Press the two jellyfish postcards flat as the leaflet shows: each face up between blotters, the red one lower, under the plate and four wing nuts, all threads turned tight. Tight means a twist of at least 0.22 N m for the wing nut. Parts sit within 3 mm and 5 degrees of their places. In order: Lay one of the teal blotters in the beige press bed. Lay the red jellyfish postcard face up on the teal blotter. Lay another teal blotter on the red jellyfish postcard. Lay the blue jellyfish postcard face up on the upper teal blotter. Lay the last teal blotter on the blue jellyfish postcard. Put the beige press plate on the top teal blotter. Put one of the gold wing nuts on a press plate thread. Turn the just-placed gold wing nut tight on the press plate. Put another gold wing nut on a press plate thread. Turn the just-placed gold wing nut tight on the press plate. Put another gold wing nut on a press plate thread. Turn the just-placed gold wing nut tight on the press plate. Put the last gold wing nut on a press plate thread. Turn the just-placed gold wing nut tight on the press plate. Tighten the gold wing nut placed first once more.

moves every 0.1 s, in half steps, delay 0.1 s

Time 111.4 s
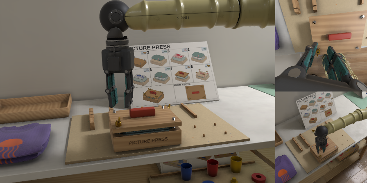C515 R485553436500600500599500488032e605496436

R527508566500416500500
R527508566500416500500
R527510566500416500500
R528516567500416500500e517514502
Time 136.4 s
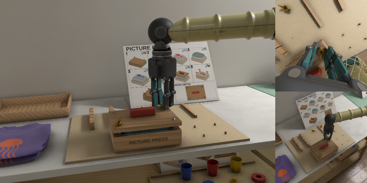C515 R517565464500600500578500438043e635504437

R500500500500402500500e498502500
R500500500500402500500
R498500500500402500500
R500498500500400500500e500502502
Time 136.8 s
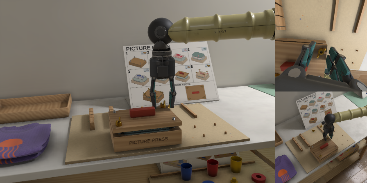C515 R517565464500600500600500506045e634504437

R500498500500402500500
R500500500500402502500
R500500498498402502500e502502502
R500500498500402500500
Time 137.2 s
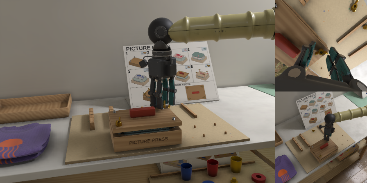C515 R517565464499600500568500573045e634504437

R500500500500402500500e498502502
R500500500500402500500
R500500500500402500500
R500498500500412500465e498502500
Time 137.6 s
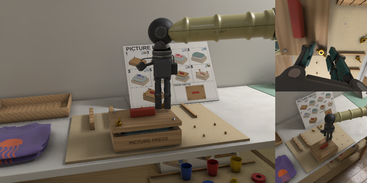C515 R517565464500600500499500600045e635504437

R500500500500446500500
R500500500500478500500
R498498500500500500500
R500498498500522500500
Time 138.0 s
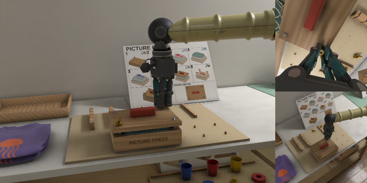C515 R517565464500600500465500594013e634504437

R500500498500558500500
R500500498500586500500
R500500498500598500500
R500500498500602500500
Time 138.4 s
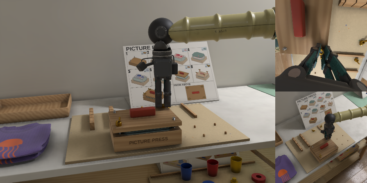C515 R517565464499600500513500599013e635504437

R500500498500600498500e498512500
R500500498500598498500
R500500498500600500500
R500500498500600500500e500502502
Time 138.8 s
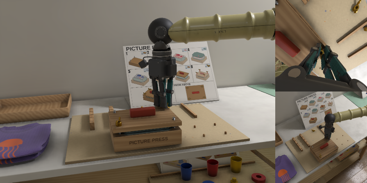C515 R517565464500600500578500562013e634504437

R500500498500600500500
R500500498500600500500
R500500498500600498500e496504501
R498500498500600498500
